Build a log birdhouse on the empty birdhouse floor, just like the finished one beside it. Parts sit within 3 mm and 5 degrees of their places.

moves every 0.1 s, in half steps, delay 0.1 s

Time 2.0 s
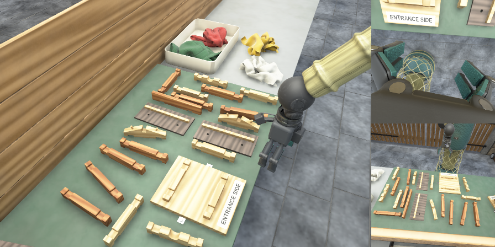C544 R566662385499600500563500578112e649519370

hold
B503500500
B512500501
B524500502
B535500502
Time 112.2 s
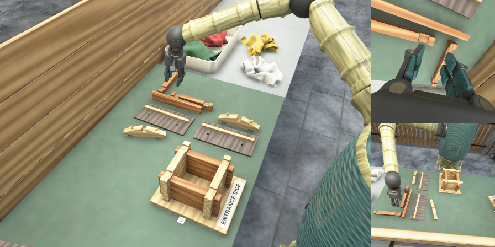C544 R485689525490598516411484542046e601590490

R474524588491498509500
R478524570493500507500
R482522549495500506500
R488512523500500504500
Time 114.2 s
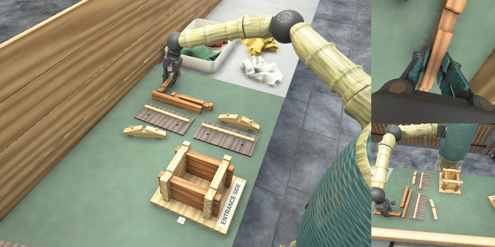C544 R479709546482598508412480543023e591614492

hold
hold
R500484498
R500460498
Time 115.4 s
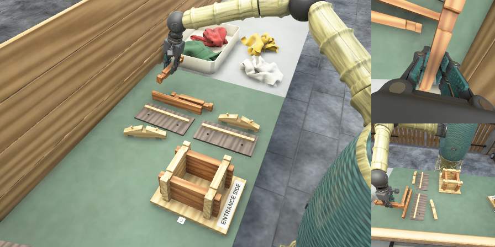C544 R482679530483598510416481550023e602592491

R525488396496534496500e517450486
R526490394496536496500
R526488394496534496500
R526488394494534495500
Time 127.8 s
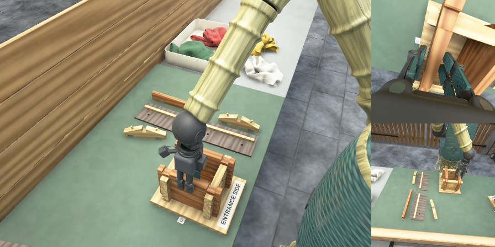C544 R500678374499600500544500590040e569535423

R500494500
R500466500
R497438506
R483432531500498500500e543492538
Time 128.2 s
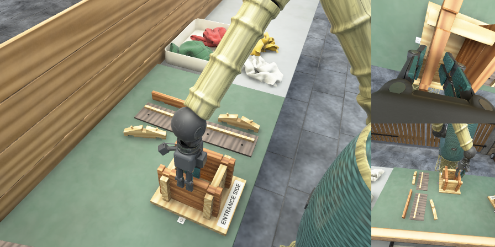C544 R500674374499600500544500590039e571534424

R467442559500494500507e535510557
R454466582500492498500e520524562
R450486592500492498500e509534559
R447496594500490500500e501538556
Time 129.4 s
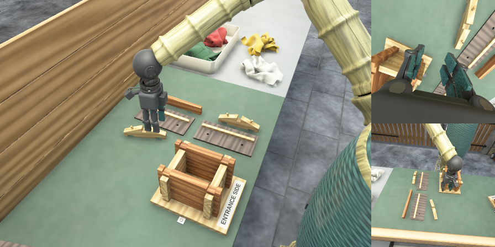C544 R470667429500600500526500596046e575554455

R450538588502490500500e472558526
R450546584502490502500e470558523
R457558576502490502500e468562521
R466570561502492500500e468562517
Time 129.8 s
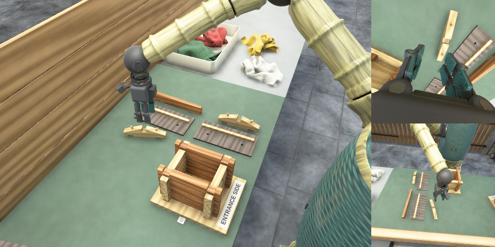C544 R460676448500600499519501598046e569567461

R474576546502492500500e469560513
R482568526502492502500
R491554509
R498528500500498502500
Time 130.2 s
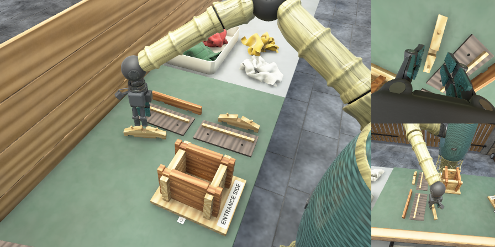C544 R455691457500600500514500599046e563579464

hold
hold
hold
R500524498502500500500
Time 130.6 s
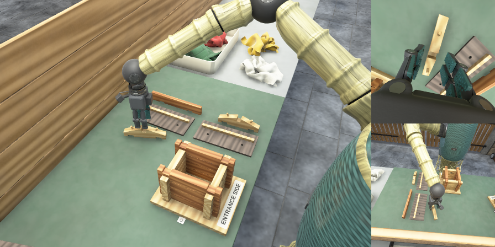C544 R455693457500600500513501599046e562581464

R500548498
R500560498502500502500e486530505
R498554498
R500540498
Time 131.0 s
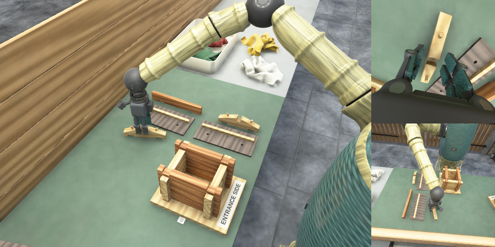C544 R455703457499600501513499599046e560585465

R500522498500500500460
R500510498500500500460
R500504500500500500460
R500500500500500500472
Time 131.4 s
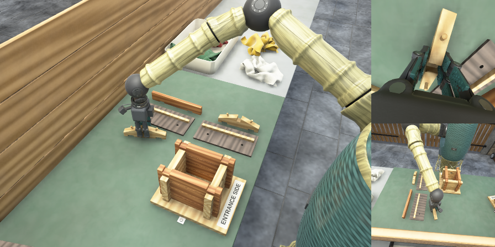C544 R455708457499600501513499599023e558588465

R500496498
R500474498
R502444496500498500500
R507416487500486500500e530458503
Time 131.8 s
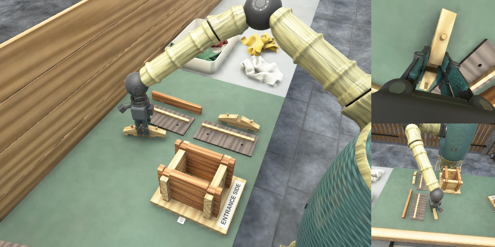C544 R455704457499600501513500599024e559587464

R514402475500474500500e538452503
R524404460500464500500e540448502
R531410445500456498500e540450502
R538420431500452498500
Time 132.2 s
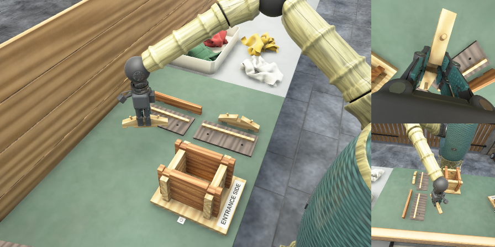C544 R459684450498600501492499600024e566576465

R543430422498452498500
R550442416498454498500
R550450412498454498500e532466499
R552456408500452500500e530474501
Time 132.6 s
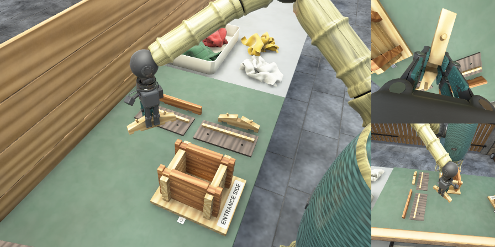C544 R469670433499600501458499591024e574566464

R552462408500452500500e524476498
R555466405498454498500e519478494
R553468404498454498500e515478491
R552478408498454498500e509484493
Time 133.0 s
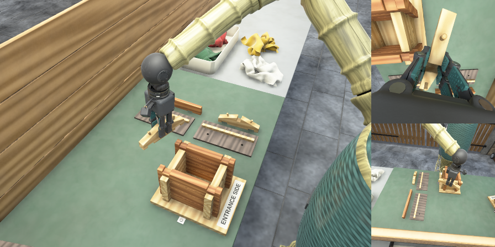C544 R480662413498600501429498571024e580560463

R550488414498458498500e503488492
R538504433498466498500e494498495
R524516454500474500500e490506499
R512516477500486500500
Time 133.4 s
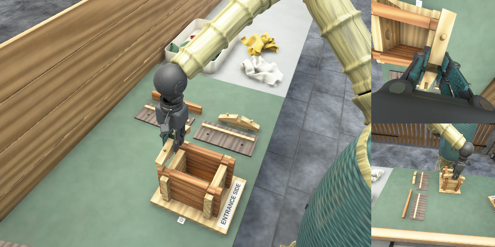C544 R489661397499600500412499548024e581557461

hold
hold
hold
R498514500
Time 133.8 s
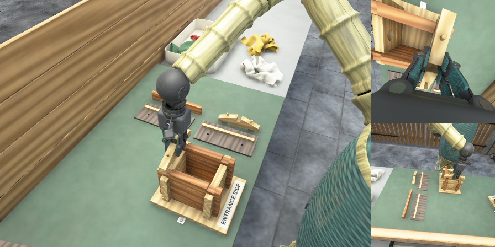C544 R490662396499600500410499544024e580557461

R498530500
R500534498
R500528498498500502500
R500520500
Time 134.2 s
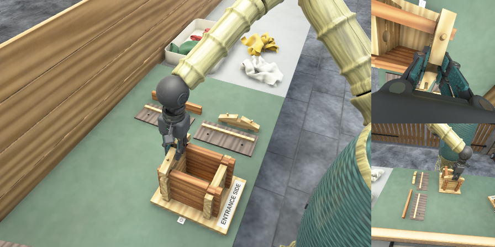C544 R490668395499600500410499544024e578559461

R500516500
R500512500
R500508500502500500516
hold
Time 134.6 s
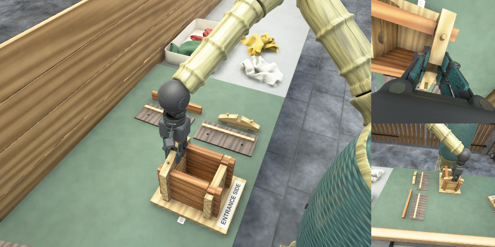C544 R490671396498600500410498544024e577560461

hold
hold
R500494500
R500466498e514496505
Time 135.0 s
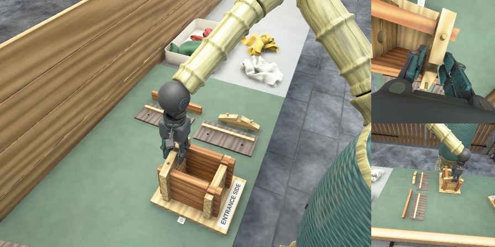C544 R490672396498600500410498544040e576560461

R504438502
R522428524498502500500
R544438548500508498506
R560466568500522498500e587486536
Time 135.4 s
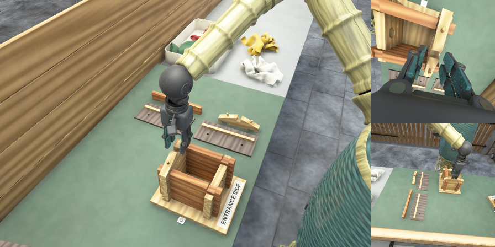C544 R493659399498600500411498546040e583557463

R567498576500536500500e589496540
R569520581500544500500e587500536
R571528579500548498500e581500531
R571534577500550498500e578504529
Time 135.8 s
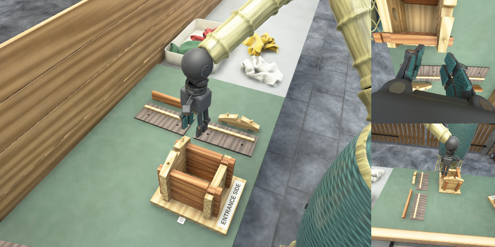C544 R508659416498600500426499568046e602555471

R569538577500550498500e576506525
R567542576500548498500e572512523
R565542576502548498500e572514523
R566542572502548498500e568516522
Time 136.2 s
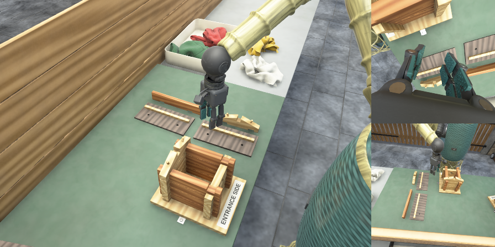C544 R523668433499600500456500590046e620557477

R566542572500548498500e570518520
R566544574500548498500e571522518
R566546574502548498500e569524516
R566546574502550498500e569526516
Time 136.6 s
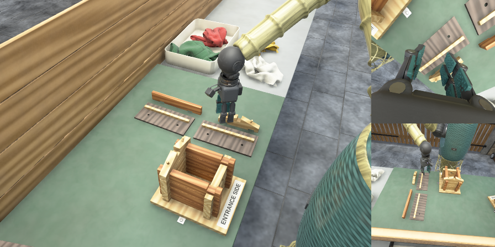C544 R537677449499600500491500600046e636562482

R564546572500548498500e567528514
R560546570500546500500e563528512
R557544563502544498500e555528511
R544538550502536498500
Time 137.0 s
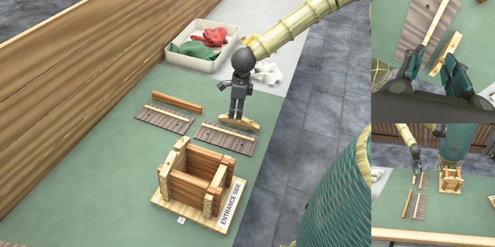C544 R551688464499600499526501596046e651568485

R529532533502526498500
R513518517
R504504504502504500500
hold
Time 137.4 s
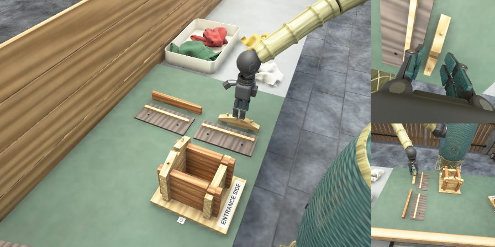C544 R556693471500600500541500591046e657572486

hold
R500522502
R500546504e481518512
R500558504e474524516
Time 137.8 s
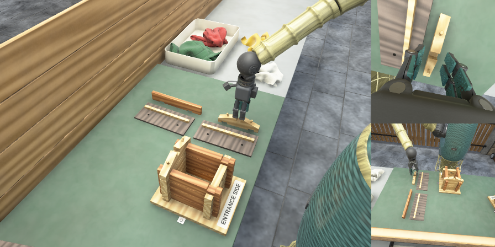C544 R556696471500600500541500591046e656572487

R500554502e475520514
R500540498
R500524498500500500460
R500510498500500500460
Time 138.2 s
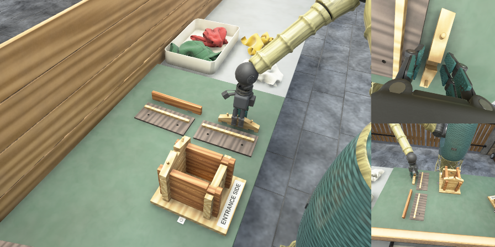C544 R556707472500600500542500591046e651577490

R500502500500500502460
R500498500500500502468
hold
R498500498
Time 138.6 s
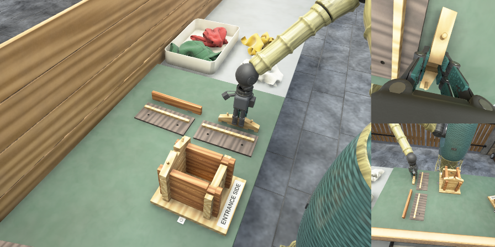C544 R556708472499600500542500591023e651577490

R498496498
R498474498
R500448496e525480486
R497424488500492500500e532476483
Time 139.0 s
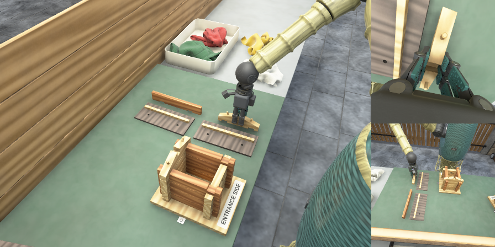C544 R556704472499600500542500591024e652576489

R492408479500484498500e532472481
R487404467500472498500e520468480
R482408452500462500500e510466479
R478418438500458500500e494464481
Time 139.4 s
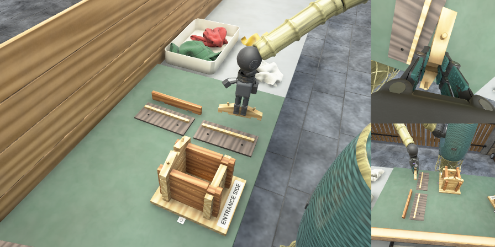C544 R554685466499600500527500596024e658570485

R472426427500458500500e480466482
R471440419500458498500e465466483
R470450413500458500500e455466482
R466458407498458500500e447466483
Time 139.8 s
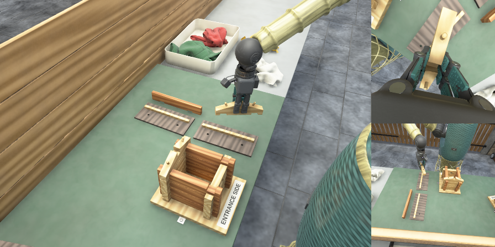C544 R549670450500600501496499600024e654562481

R465466402498458500500e439468484
R465474402498458500500e431470482
R465478402498458500500e428470479
R465482398498458502500e424474477
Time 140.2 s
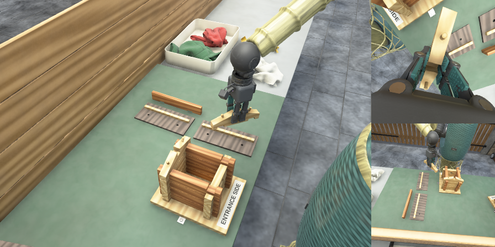C544 R542663430500600501465499594024e641554477

R463484398498458502500e420476475
R463486400498458500500e416480472
R463488400498458500500e414484472
R463492400498460502500e413486468
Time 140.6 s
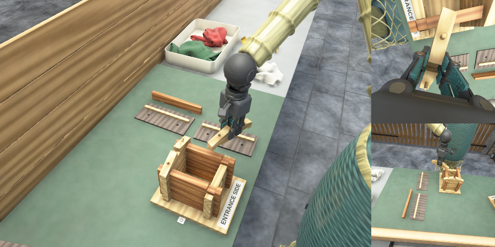C544 R534660408500600501438499578024e624548471

R463494398498460502500e411488466
R465498402498460500500e411494466
R468506413498462500500e417500468
R476516434498470502500e432506476
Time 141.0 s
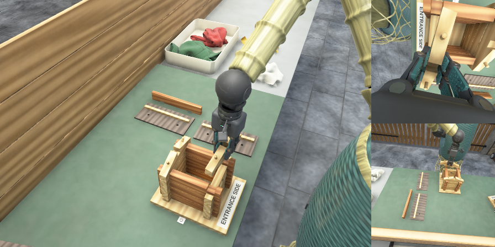C544 R527659387500600501417499556024e604545463

R484522456498478502500
R492516479
R497508494
hold
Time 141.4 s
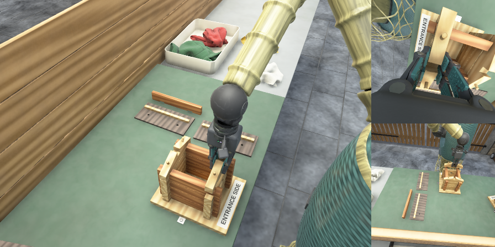C544 R524663379499600500411499545024e593546458

hold
R500514500
R502528502
R502532502
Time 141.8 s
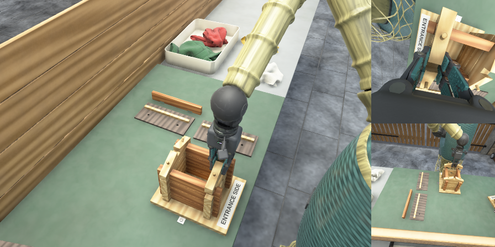C544 R524665379499600500411499545024e592546458

R502526500
R500522498
R500518498e486510499
R500512500e492508501
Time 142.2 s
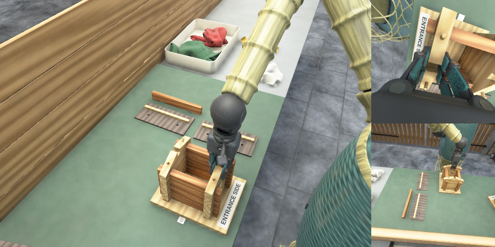C544 R524670379499600500411499545024e589547458

R500508500500502500516e494504501
hold
hold
hold
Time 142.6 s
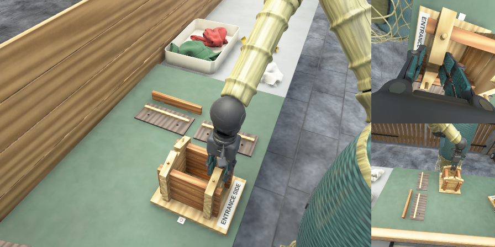C544 R524672379499600500411499546040e587549458

R500494500
R500468500
R500440504
R493430530e555494519
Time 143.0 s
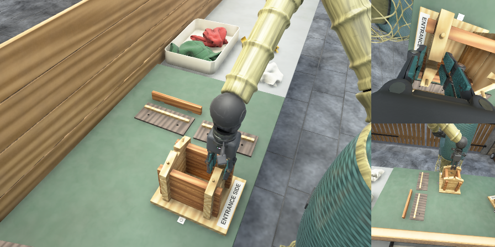C544 R524667379499600500411499546040e589547458

R483438557500504500497e559506533
R475462582500514500497e555514537
R471488596500524498500e543518534
R469506598500530498500e534520529
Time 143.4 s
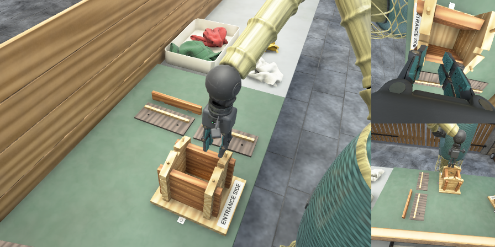C544 R520656393499600500414499552037e601547464

R469514600502536500500e526518524
R471522600502538500500e520518522
R471526598502538500500e514518519
R471528598502538500500e509518517
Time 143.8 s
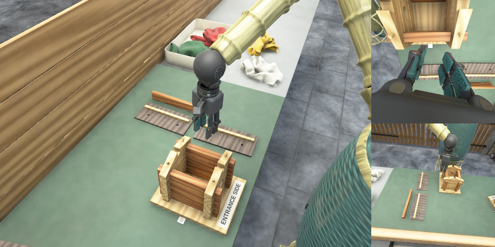C544 R514660415500600500431500572037e608552470

R471530596502538500500e507518517
R471532598502538500500e503520516
R471532596502538500500e497520514
R471534596502540500500e493522513
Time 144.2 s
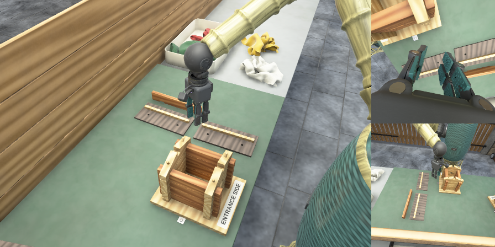C544 R508666436500600500453500589037e610557474

R471534594502538500500e491522513
R471536596502538500500e489524513
R471536598502538500500e485524513
R471536596502538500500e483524511
